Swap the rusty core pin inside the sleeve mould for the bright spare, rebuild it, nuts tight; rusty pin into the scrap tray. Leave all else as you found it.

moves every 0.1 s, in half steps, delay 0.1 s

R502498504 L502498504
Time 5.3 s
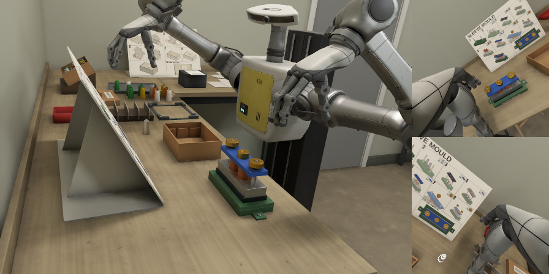C520 R447542513500600500409500458104t509490633i525612635m507613635r489613631e450509607 L549546419500600500591500542104t509510633i525388635m507387635r489387631e634556441

B499504500
B497513500
B495526500
B493538500
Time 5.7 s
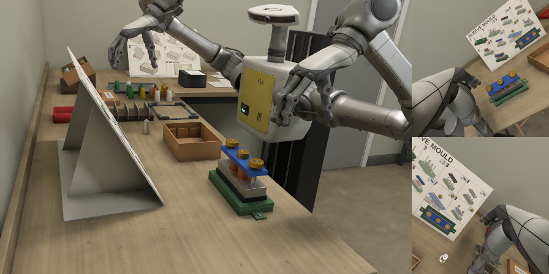C520 R449542511500600500409500458104t509490633i525612635m507613635r489613631e452509605 L551545416500600500591500542104t509510633i525388635m507387635r489387631e636556439

B490546500
B489552500
L502496504 B489555500
B489555500
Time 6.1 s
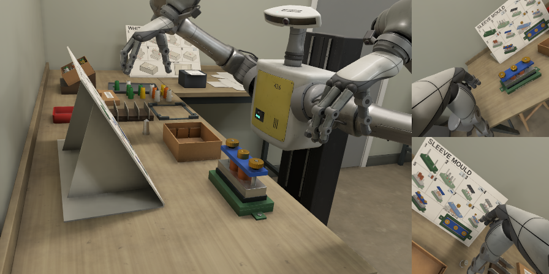C520 R464542490500600500409500458104t509490633i525612635m507613635r489613631e467509584 L566546396500600500591500542104t509510633i525388635m507387635r489387631e651556418

B490550500
B491542500
B493533500
B496521500
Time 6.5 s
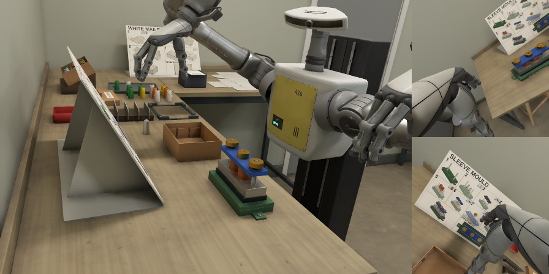C520 R475542474500600501409500458104t509490633i525612635m507613635r489613631e478509569 L578546380500600500591500542104t509510633i525388635m507387635r489387631e662556403

hold
hold
hold
hold
